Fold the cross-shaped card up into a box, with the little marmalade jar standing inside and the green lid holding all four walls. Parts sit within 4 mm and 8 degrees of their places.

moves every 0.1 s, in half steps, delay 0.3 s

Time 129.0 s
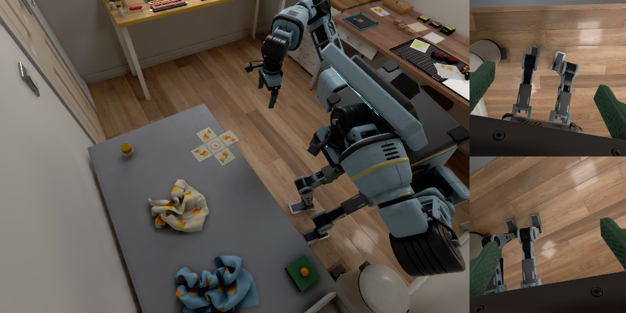C557 R536672432500600500471500596110e579612496 L572661346500600500472500596110e598622275

hold
B500499501
B501497502
B501494504
B502491506
B503489509
B504486511
B504483513
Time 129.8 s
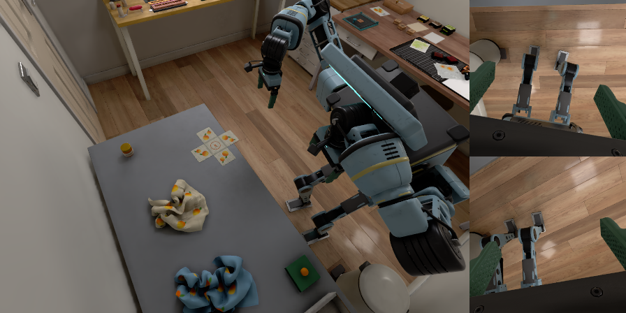C557 R535672432500600500470500595110e577612497 L571661346500600500471500596110e598622276

B505480514
B505478516
B506476518
B507473520
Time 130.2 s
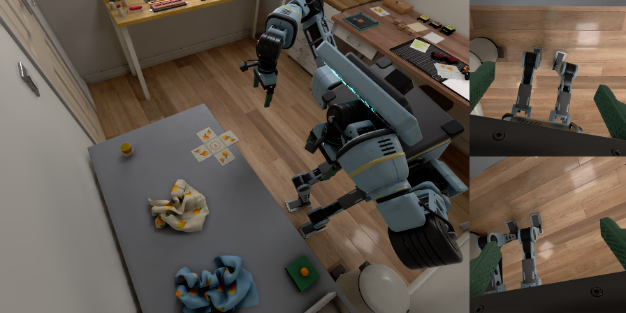C557 R530672434500600500466500594110e569612501 L569661349500600500468500595110e598622280

B507471521
B508469523
B508468524
B509466525
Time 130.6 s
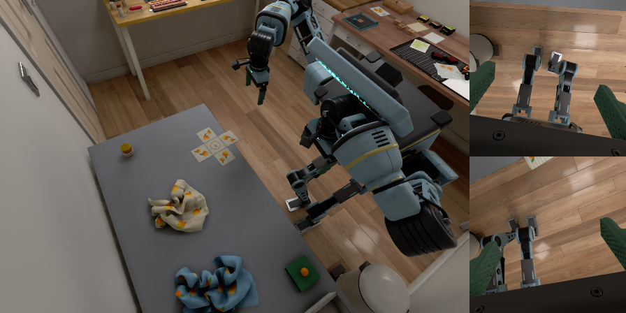C557 R522672437500600500461500592110e556612506 L566661354500600500462500593110e598622287

B509465527
B509464528
B510462528
B510461528
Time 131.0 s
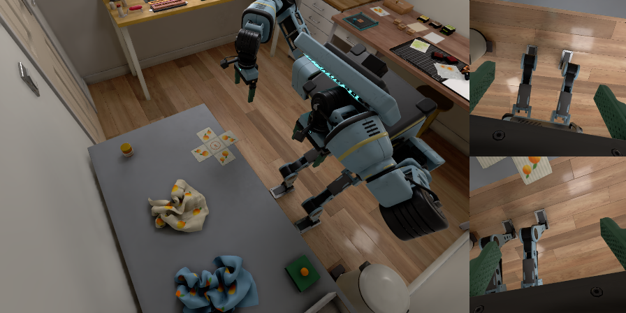C557 R511672440500600500455500589110e540612511 L561661361500600500456500590110e598622296

B510461529
B510461530
B510460530
B510460529
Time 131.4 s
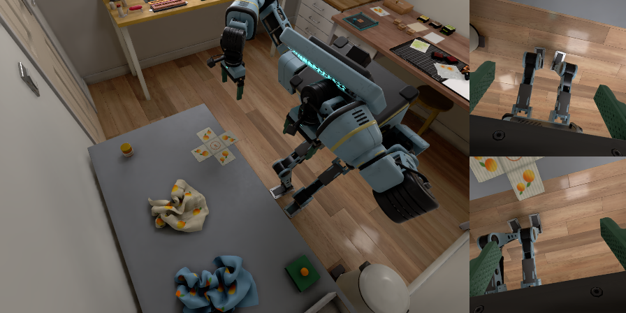C557 R498672442500600500447500585110e520612515 L554661367500600500448500585110e597622307

B510461529
B511461529
B510461529
B510462528
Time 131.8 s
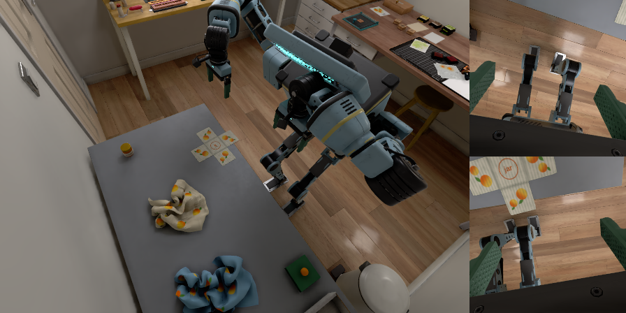C557 R484672443500600500440500580110e500612518 L547661374500600500441500581110e595622317

B509464527
B509465526
B509466525
B508468524
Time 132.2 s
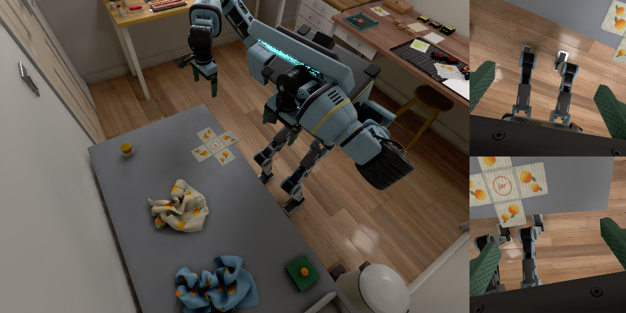C557 R471672443500600500433500574110e480612519 L539661379500600500434500575110e592622327

B508470523
B507471521
B507473520
B506476518
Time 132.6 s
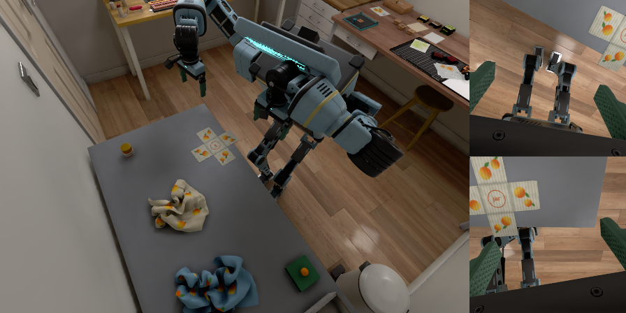C557 R459672442500600500428500569110e464612518 L532661383500600500428500570110e589622335

B505479516
B504481514
B504483513
B504486511
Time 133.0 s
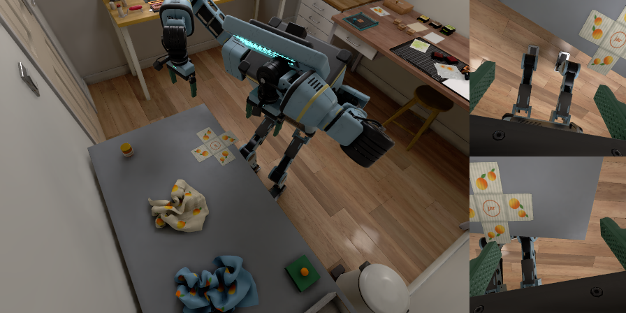C557 R450672440500600500424500565110e451612517 L526661386500600500425500566110e587622341

B503489508
B502492506
B501494504
hold
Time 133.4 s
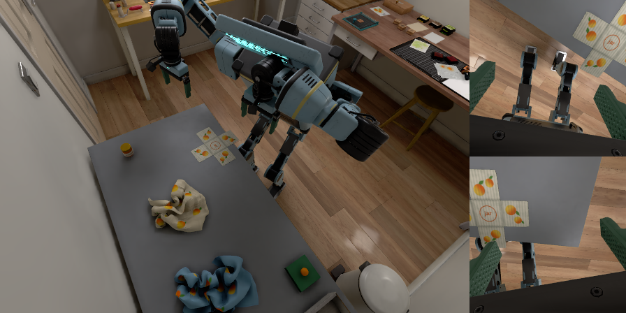C557 R446672439500600500422500562110e445612516 L523661388500600500422500563110e585622344

hold
hold
hold
hold
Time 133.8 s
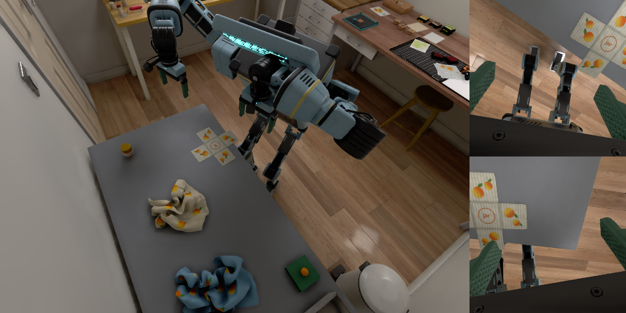C557 R444672439500600500421500561110e442612516 L522661388500600500422500562110e584622345

R497500498497500500500
R494498495493498502500
R489496491489496504500
R485494486485496506500e503504515
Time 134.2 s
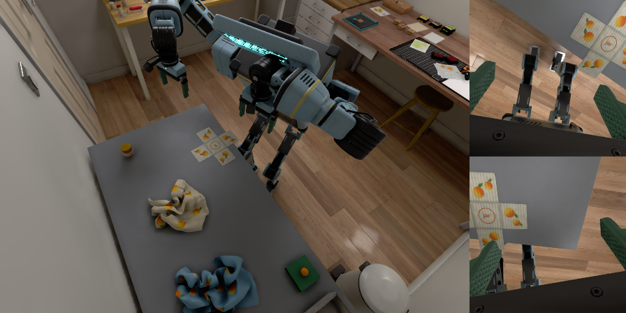C557 R444672439500600500421500561110e442613516 L522661388500600500422500562110e584622345

R482492484481496508500e505504519
R480490480477494510500e502510524
R476486476473490512500e499516527
R472480474471488515500e501518531
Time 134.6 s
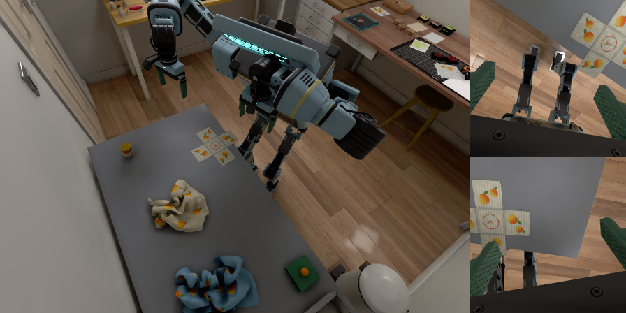C557 R441671436497600491419503559110e442614519 L522661388500600500422500562110e584622345

R472474471467488517500e503520532
R472468468463486519500e500524536
R471460465460484522500e499528534
R472452464458482525500e499532537
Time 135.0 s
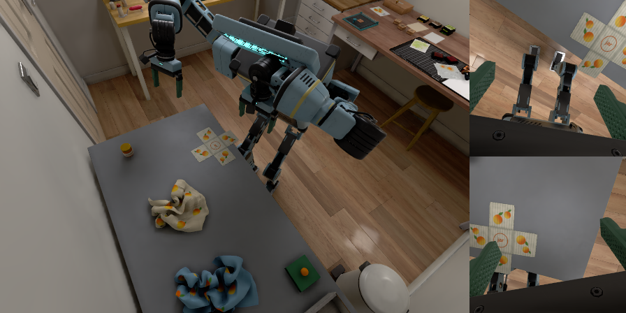C557 R436667431489595470415506552110e442618525 L522661388500600500422500562110e584623345

R477444465456480527500e499536537
R480434467453478532500e499540534
R483428469452476536500e496546535
R485420473451476541500e494550531
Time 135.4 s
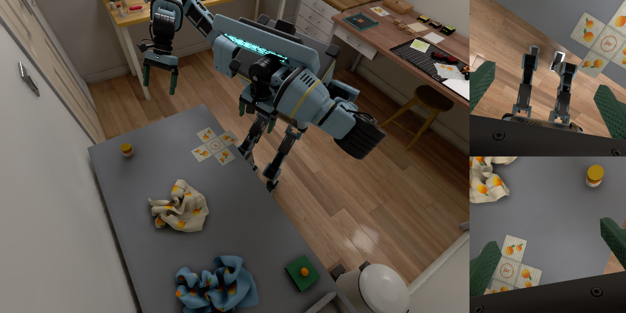C557 R430658423480578441408505539110e442624533 L522661388500600500422500562110e584622345

R486416479450476545500e491558528
R487418485451476551500e489562524
R490424490453478555500e488562519
R496430495456480557500e485562509
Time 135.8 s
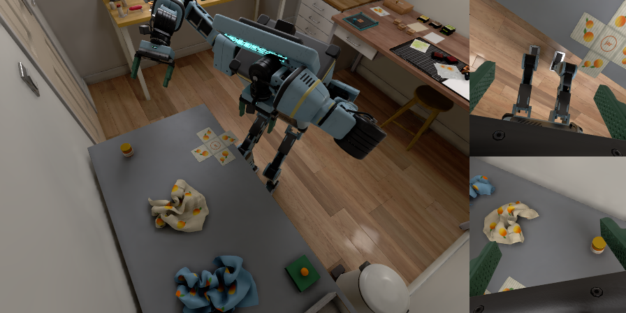C557 R427642417476545414403489522110e441635540 L522661388500600500422500562110e584622345

R504438498459480559500e485560506
R517446501460480562500e482562497
R533454500460480565500e479564489
R550462501460480568500
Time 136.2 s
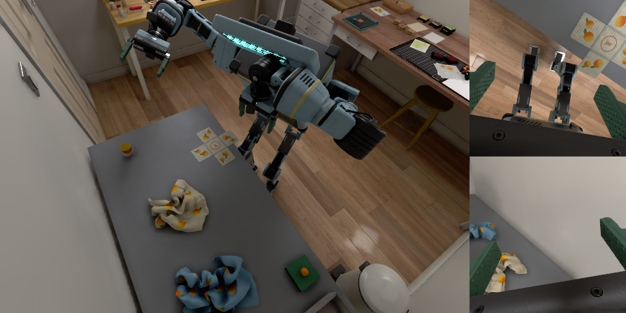C557 R425625415482504402411456515110e438647543 L522661388500600500422500562110e584622345

R566470503461478571500
R583480503461476571500
R596494506461476571500
R611508507460474575500
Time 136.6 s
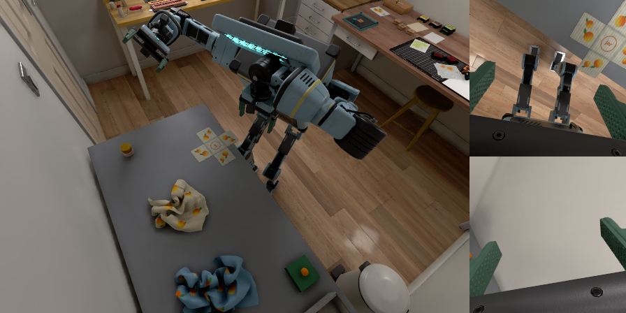C557 R432617415500473404435427520110e435658541 L522661388500600500422500562110e584622345

R617524509460472575500e475540453
R623538514460468575500e476530449
R627554519460466575500e478524440
R624570522459464577500e478516440
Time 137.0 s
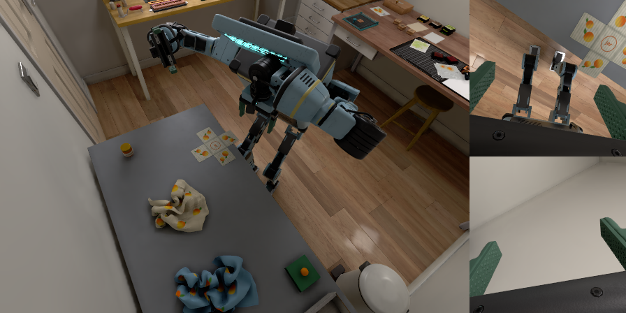C557 R452615417537456418475411537110e429670533 L522661388500600500422500562110e584622345

R617586525460462575500e479512439
R608598527461460574500e481508433
R594606529461458574500e482502431
R577614531464456573500e485494431
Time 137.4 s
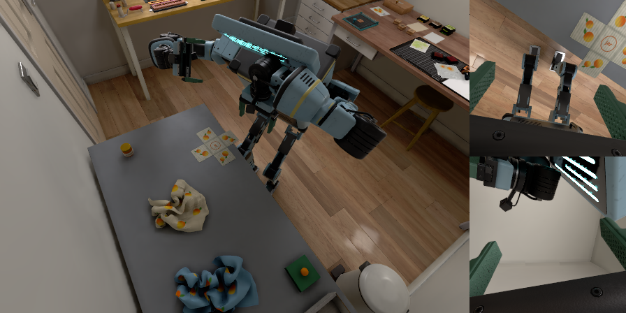C557 R479626421577467446511423563110e425675520 L522661388500600500422500562110e584622345

R559616528466456570500e488488430
R544614524468456568500e490484431
R528608519470458565500e493480434
R513600513472460562500e496476436
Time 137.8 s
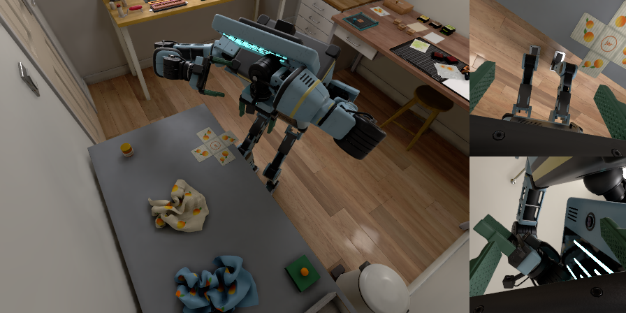C557 R501652428598509482520459589110e420675502 L522661388500600500422500562110e584622345

R504590505472462559500e499474436
R496580499474462556500e500472437
R486570495477466553500e504470442
R480560490478468551500e505468448
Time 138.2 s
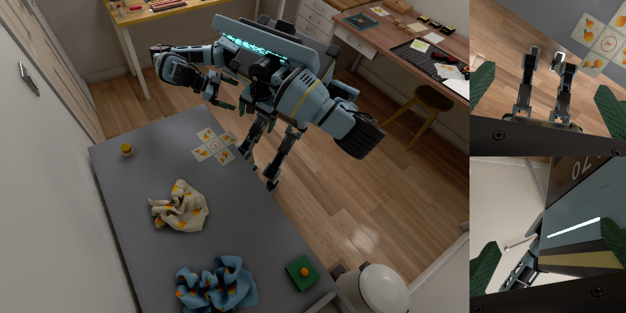C557 R506675431585552505502487599110e420671488 L522661388500600500422500562110e584622345

R475552486478470549500e509472449
R472544484480472545500e509472456
R471536482484476541500e511466463
R472526481485478539500
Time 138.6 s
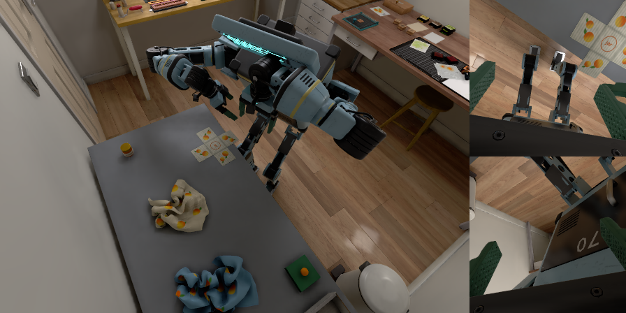C557 R503690430556582511478502598110e421665476 L522661388500600500422500562110e584622345

R472520481486480535500
R473516482488482531500
R475512483491484528500
R479508484492486524500e509476479
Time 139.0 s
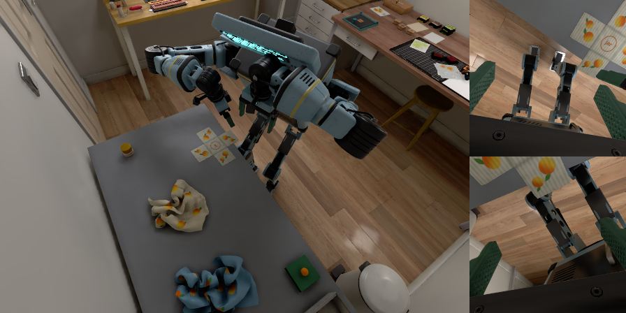C557 R497697426527596507459504591110e423659468 L522661388500600500422500562110e585622345

R484504488493490520500
R487500490495492516500
R490500493496494512500
R494502495
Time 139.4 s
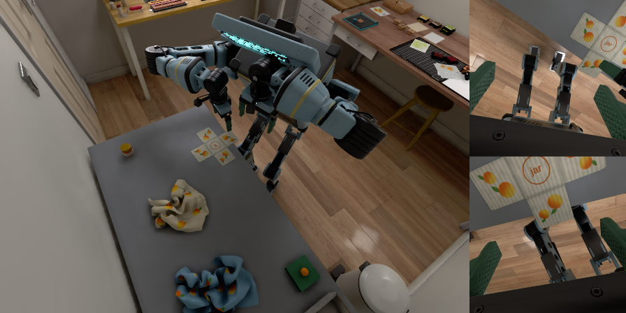C557 R492699422508600503449502586110e425655464 L522661388500600500422500562110e584623345

R497500498499500502500
hold
hold
R505512496500500500460 L500504497499510502460
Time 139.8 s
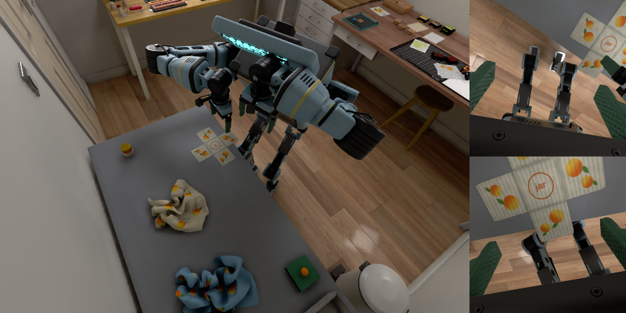C557 R490699421500600500446500584110e426653463 L522661388500600500422500562110e584623345

R509522495500500500460 L499508492498520503460
R505516496500500500460 L497516488495528504460
R501506498500500500460 L495524486494534505466
R500500500500500500460 L491532485495538506500e501522486
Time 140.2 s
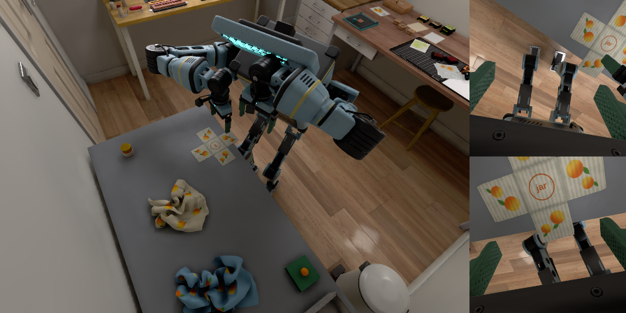C557 R491701420500600500446500584096e426655461 L522662388499600499425500566097e584624344

R500500500500500500460 L489540484497536508500
R501500498500500500464 L487548485497536508500
L485554486495536506500
L483554489495536506500
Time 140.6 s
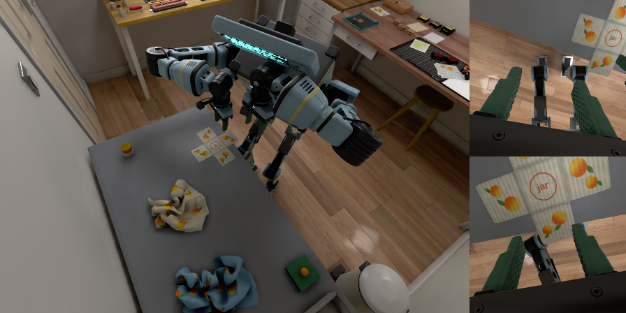C557 R491702420500600500446500584039e426654461 L521667385495600496444500583056e585629341

L483556492497536508500
L482556494500536507500
L481556495500536507500
L480556500498536509500e501540488
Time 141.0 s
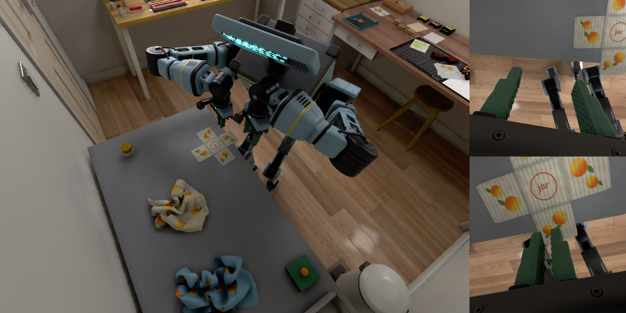C557 R491702420500600500446500584010e426655461 L517679382489599496469500595056e584639338

L480556503498536509500e499538492
L480554507500536507500e496538492
L477556510500536507500e492538494
L476556514501536508500
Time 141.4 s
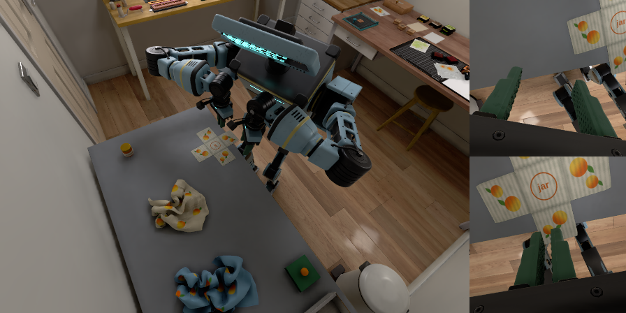C557 R491702420500600500446500584010e426655461 L513691382482598499495500600056e584648335

L477556517502536507500
L475554519502536507500
L476556522504536508500
L477556523504536508500
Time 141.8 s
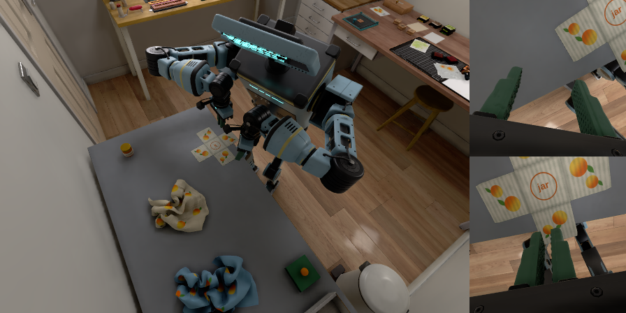C557 R491702420500600500446500584010e426655461 L508703384477597505523500597056e582657334

L479556524502536507500
L482550524502536507500
L486544525505536506500
L490536523505536506500e495526504
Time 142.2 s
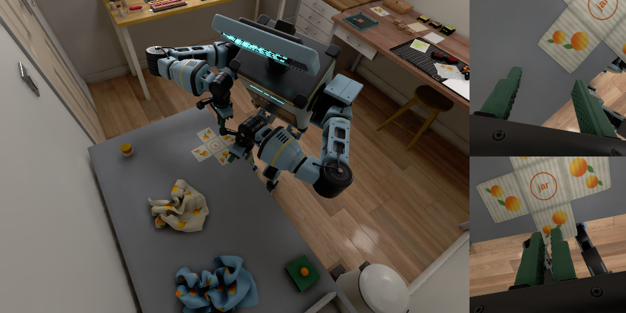C557 R491702420500600500446500584010e426655461 L504714388475596513545500589056e579664334

L493528520505536506500e495520504
L495518516505532504500e496516502
L497512513505524504500
L500504507503514502500
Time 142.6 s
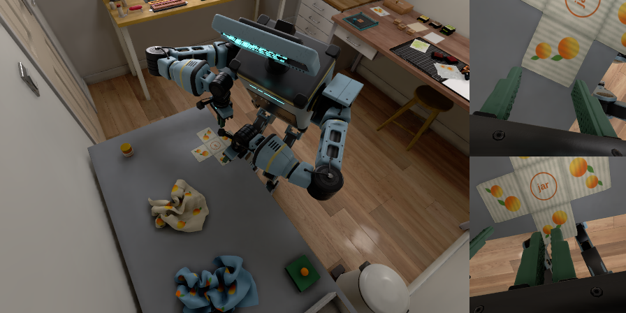C557 R491702420500600500446500584010e426654461 L500724394475594524570500571056e577673336

hold
L500500500
hold
L499502502
